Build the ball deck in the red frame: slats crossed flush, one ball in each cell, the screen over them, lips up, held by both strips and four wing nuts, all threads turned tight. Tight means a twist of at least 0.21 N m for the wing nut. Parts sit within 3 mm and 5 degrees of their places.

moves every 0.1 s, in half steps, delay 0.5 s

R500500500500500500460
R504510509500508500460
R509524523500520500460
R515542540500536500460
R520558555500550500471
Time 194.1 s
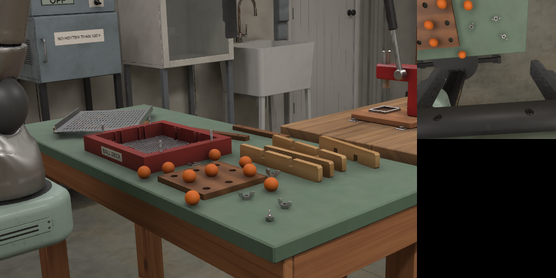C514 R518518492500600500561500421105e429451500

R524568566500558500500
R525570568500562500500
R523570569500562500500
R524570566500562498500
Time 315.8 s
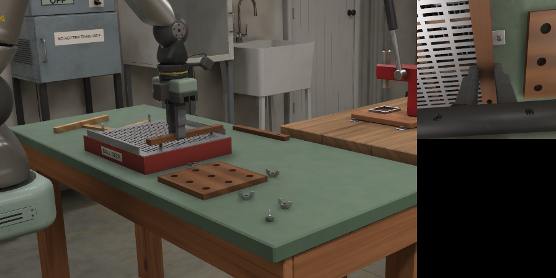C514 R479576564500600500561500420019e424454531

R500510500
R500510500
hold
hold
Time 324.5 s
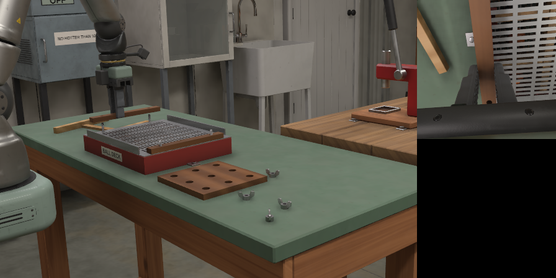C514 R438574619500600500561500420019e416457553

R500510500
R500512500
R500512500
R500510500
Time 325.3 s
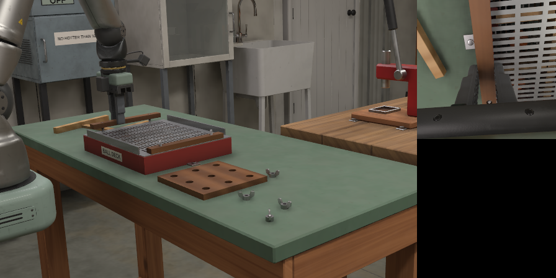C514 R438579619500600500561500421019e418459555

hold
R500500500
hold
hold
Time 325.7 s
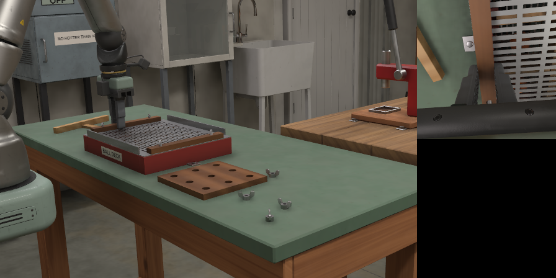C514 R438581619500600500561500420019e419459556

hold
R500500500500500500515
hold
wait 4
R502480500
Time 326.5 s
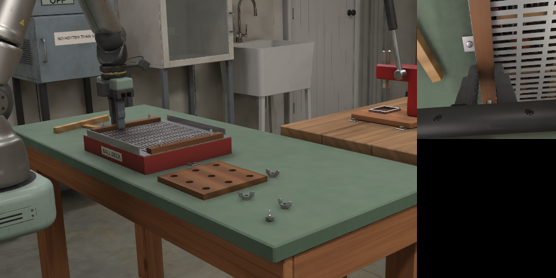C514 R438581619500600500561500420034e418459556

R507458494500496500490
R529452473500484500500
R553460452500468500500
R570478436500458500500
R573492431498456500500
R577500431498456500500
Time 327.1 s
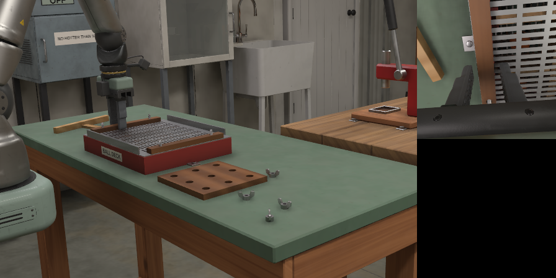C514 R438576618500600500562500421024e417458554

R577500429500454500500
R577500429500454500500
R577500429500454500500
R577500431500452498500
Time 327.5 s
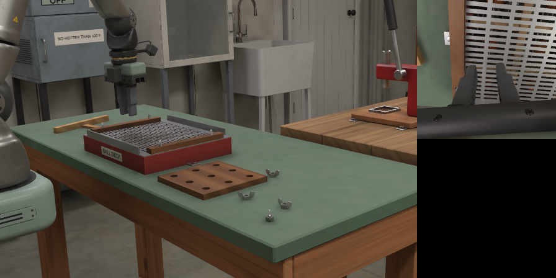C514 R452570606500600500581500442024e418455544

R577500431498452498500
R577500431498454500500
R577500431500454500500
R577500429500454498500
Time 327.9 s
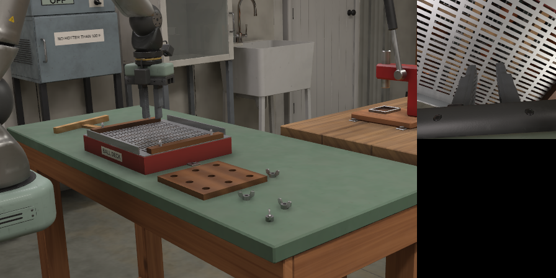C514 R467571592500600500595500469024e423455537

R577500429500454498500
R577500429500454500500
R577500431500454500500
R577500431500454498500
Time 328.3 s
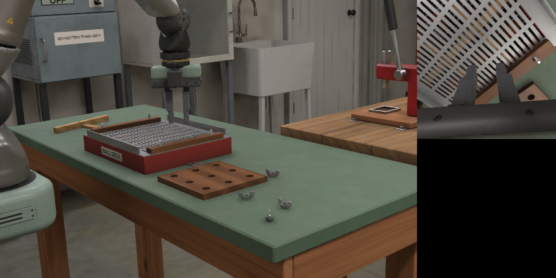C514 R484570576500600500600500504024e430457531

R577500431500454498500
R577500429500454500500e545530454
R575506431500454500500
R572522434500458498500
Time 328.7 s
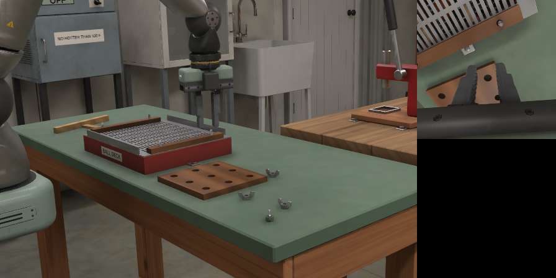C514 R503570559500600500591500542024e438460523

R560536446500464498500
R538544467500478498500
R516542486500490498500
R503526497
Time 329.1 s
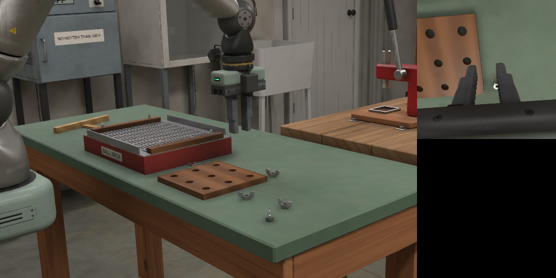C514 R518570545500600500574500568024e448467514

R500510500
hold
hold
R498520502
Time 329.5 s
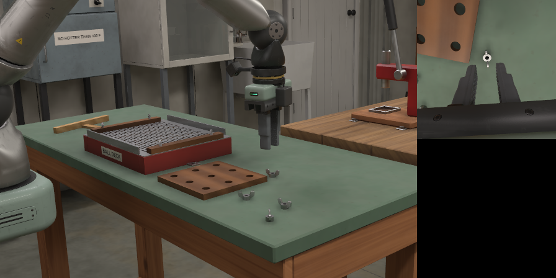C514 R529579535500600500556500583024e456474509

R498542502500502502500
R500548502
R500540500
R500524498
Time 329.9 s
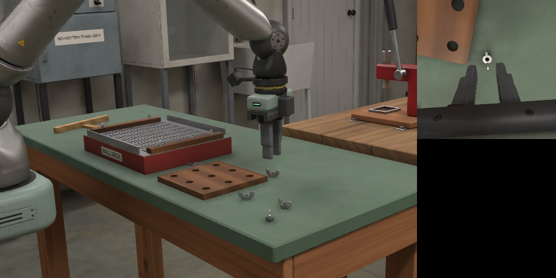C514 R529581535501600500556500583024e456474509

R500510500
R500502500
hold
R500500500500500500476
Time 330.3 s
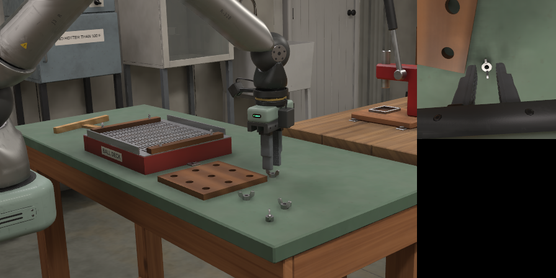C514 R529589535500600500557500582024e460478509

R500500500
hold
hold
hold
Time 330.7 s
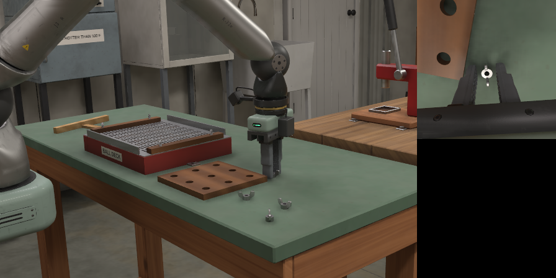C514 R529591535500600500557500582024e461479509

hold
R500476500
R498450502
R491426514500498498500
R481416526
R465422548500496500500
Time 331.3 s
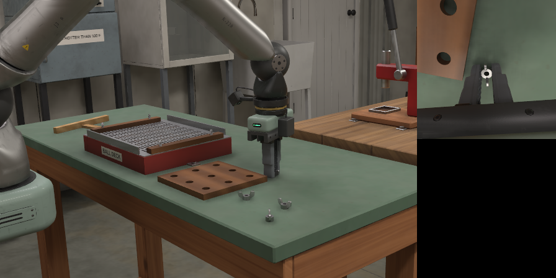C514 R529591535500600500557500582013e461479509

R454438565500492502500
R447460577498490502500
R442476582500492500500
R438490585500492500500
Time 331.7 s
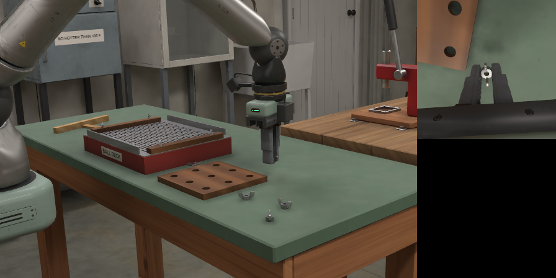C514 R527579537501600500556499583013e453472510

R438496585500492502500
R441500586500490502500
R444500581500490500500
R454502565500494500500
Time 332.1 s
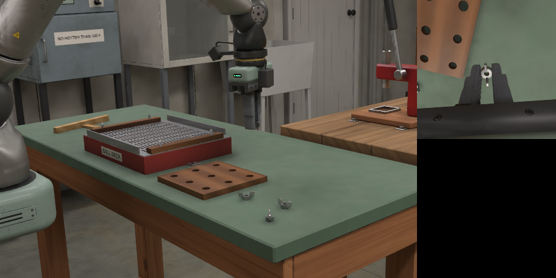C514 R517567552500600500551500586013e445465517

R468500543500496500500
R484500522
R495500507
hold
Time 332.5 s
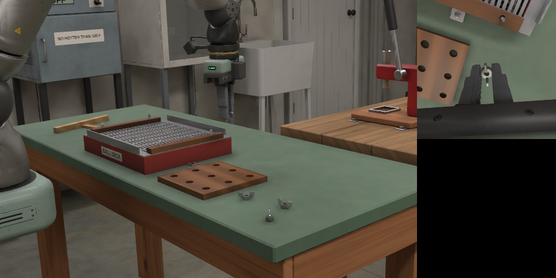C514 R504566571500600500545500589013e441462524

hold
R500500500
R500504500
R500510500
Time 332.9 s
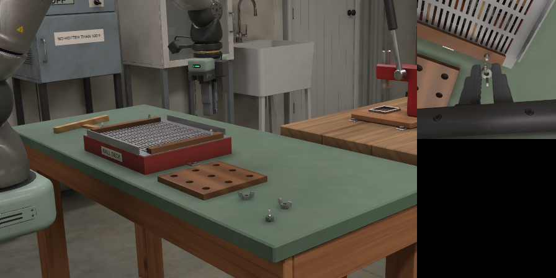C514 R498566579500600499543500590013e440462527

R500512500
R500510500
R500510500
R500512500
R500512500
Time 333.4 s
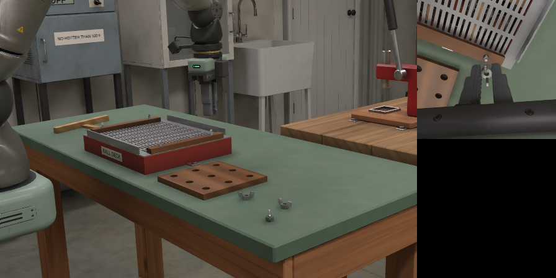C514 R498567579500600500543500590013e441462527

R500512498
R500512498
R502512500
R502512500
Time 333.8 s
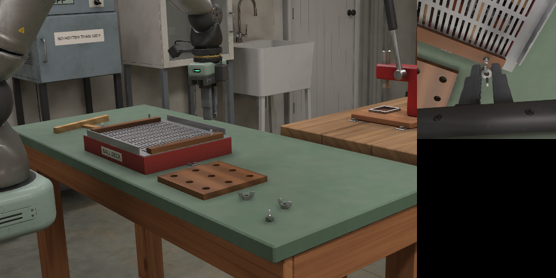C514 R498569579500600500543500590013e442463527

R500510500
R498510500
R500512500
R500512500
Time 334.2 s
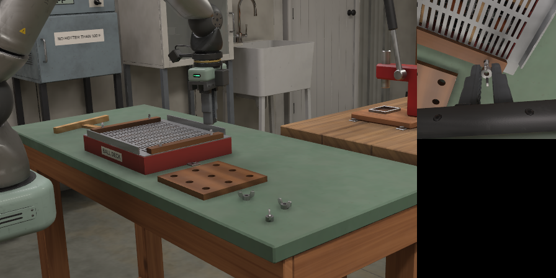C514 R498572579500600500543500590013e443464527

R500512500
R500510500
hold
R502502500
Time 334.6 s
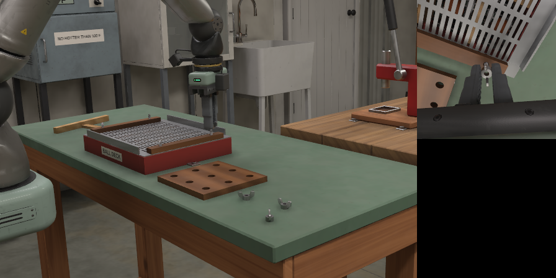C514 R498575579500600500543500590013e444464528

hold
hold
R502502500500548500500
R502502500500598500500
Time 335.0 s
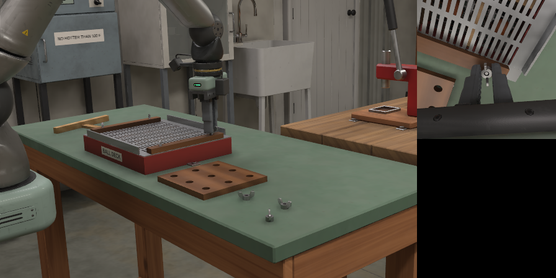C514 R498577579500600500543500590013e445465528

R502502500500616500500
R502502500500618500500
R500502500500618500500
R500502498500618500500
R500504498500618500500
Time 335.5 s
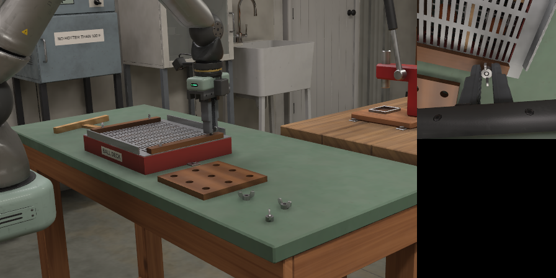C514 R498577579500600500572500570013e444464531

R500504498498616500500
R498504498498616500500
R498504498500616500500
R498504498500616500500
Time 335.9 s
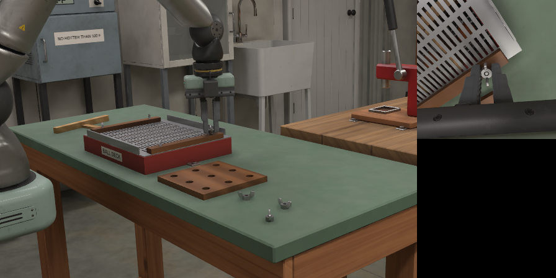C514 R498577579500600500599500488013e440463537

R498504500500616502500
R498504500500616502500
R496504501500616500500e490502521
R496504501500618500500
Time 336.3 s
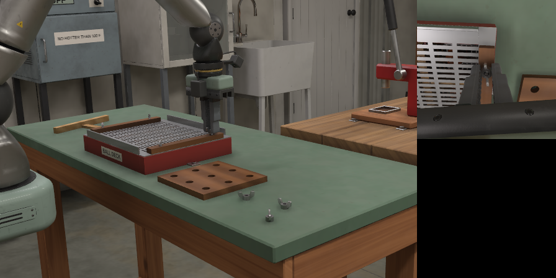C514 R499577579501600500553500415013e437462543

R497504503500616502500
R497504503500616502500
R498504502500616500500
R498504502500616500500
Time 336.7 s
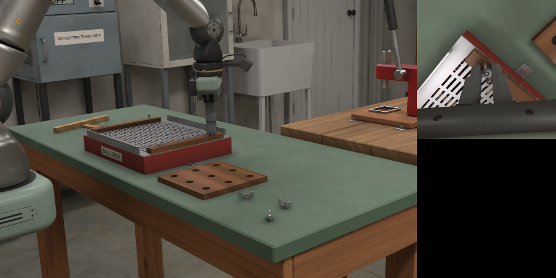C514 R499577579501600500458500409013e434462548

R498504502502616500500
R499504504502618500500
R499506504500618500500
R501506504500616500500
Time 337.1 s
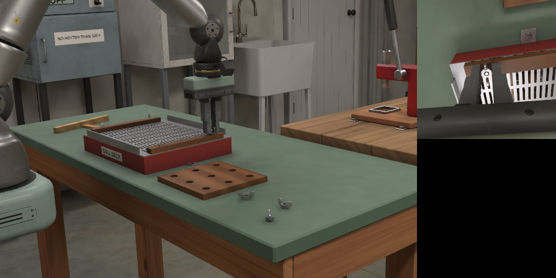C514 R498577578500600500406500465013e431463554

R501506504500608500500
R501506504500568500500
hold
hold
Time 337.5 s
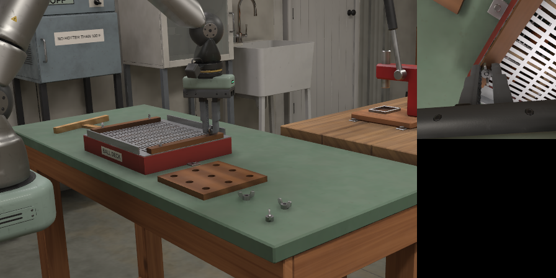C514 R498577578500600500420500560013e428465560

hold
R500500500500500500500
hold
hold
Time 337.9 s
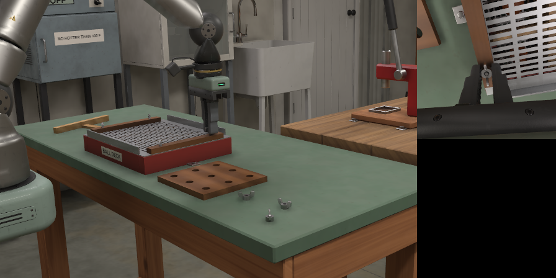C514 R498577579500600500451500587013e426466565

hold
R500500500500500500525
hold
hold
hold
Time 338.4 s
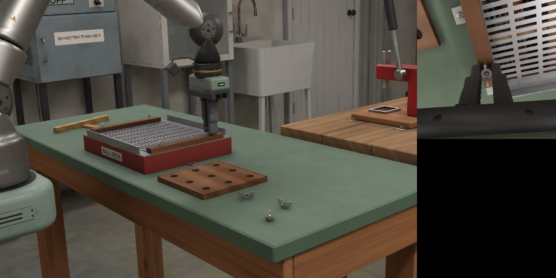C514 R498577579500600500451500587013e425466565

R500502502500480500500
R500504502500434500500
R502504502500396500500
R502502500500384500500
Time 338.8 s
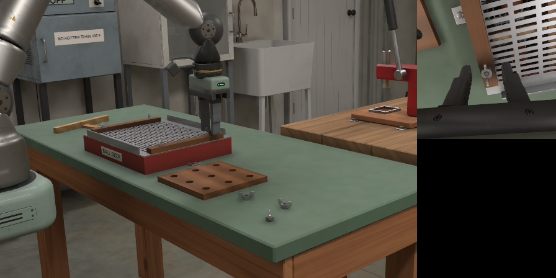C514 R498577579500600500451500587038e425466565

R500500500500384500500
R498498500500382500500
R500498500500382500500
R500500500500382500500
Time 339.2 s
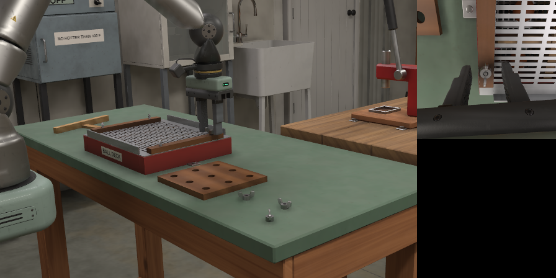C514 R498578579500600500418500557038e427465561

R500500500500382502500
R500500500500382502500
R500500500500382500500
R500500500500382500500
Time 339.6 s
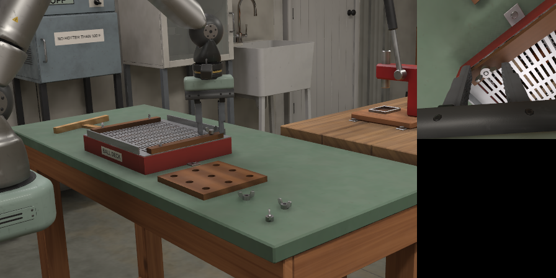C514 R498577579501600500408500462038e430463555

R500500500500384500500
R500500500500384500500
R500500500500382500500
R500500500500382500500
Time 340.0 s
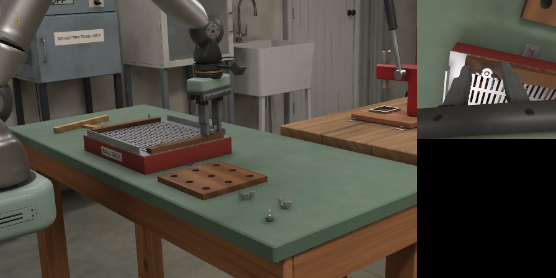C514 R498577579500600500462500407038e434463549

R500500500500382500500
R500500500500382500500
R500500500500384500500
R500500500500384500500
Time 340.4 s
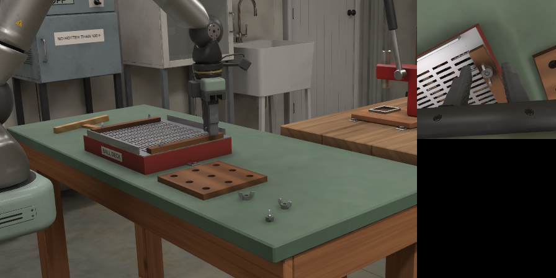C514 R498577579500600500549500413038e437463543

R500500500500382500500
R500500500500382500500
R500500500498382500500
R500500500500382500500
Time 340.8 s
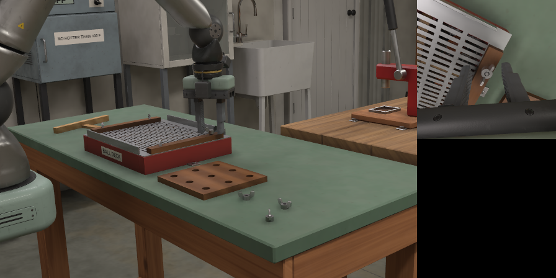C514 R498577579500600500599500483038e440463537

R500500500500382500500e523510462
R500500498500384500500
R500500500500384500500
R500500502500382500500
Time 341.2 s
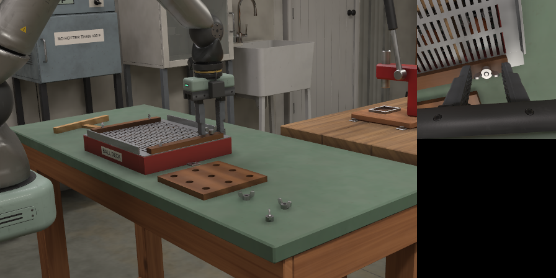C514 R498577579500600500574500567038e443464531

R500500500500400500500
R500500500500448500500
R500500500500486500500
hold
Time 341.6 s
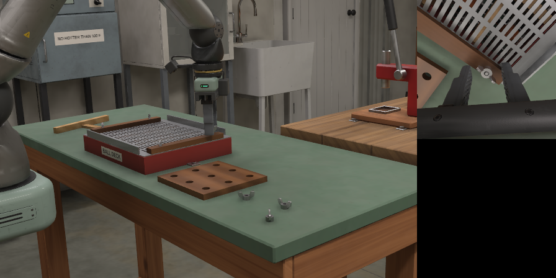C514 R498577579500600500494500600038e448467524

hold
R500500500500500500462
hold
hold
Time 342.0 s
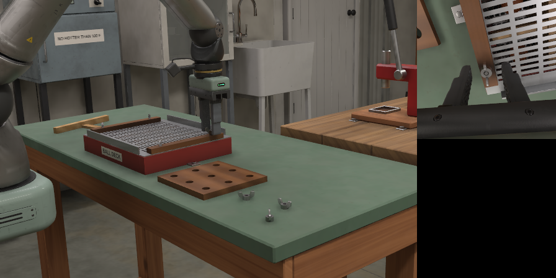C514 R498577579500600500450501587038e451469520

hold
R498500500500520500500
R498500500500564500500
R498500500500602500500
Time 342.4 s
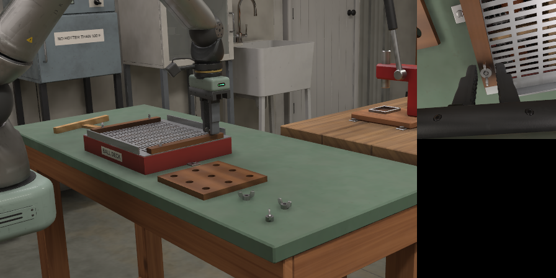C514 R498577579500600500450501587013e451469520

R498500500502618500500
R498500500502618500500
R498500500500618500500
R498500502500618502500
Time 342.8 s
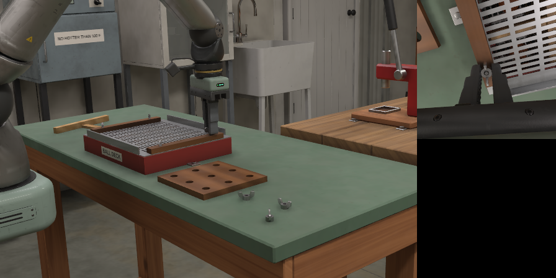C514 R498577579500600500470501595013e449468522

R498500502500618502500
R498500502500618500500
R498500502500618500500
R498500502500618500500
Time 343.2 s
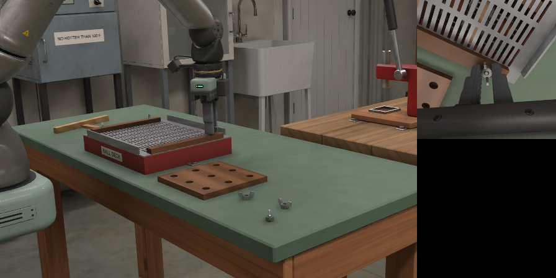C514 R498577579501600500564500576013e445465529

R500500502500618500500
R500500502500618500500
R500500502500618500500
R500500502502618500500
